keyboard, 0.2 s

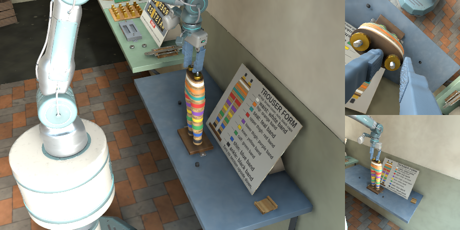R 33 712 1239, -7 99 9, -64 -12 76, 35. Base. Camera 1041, -2 60 80, 100 4 0

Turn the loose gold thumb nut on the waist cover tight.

> a4 s6 q25
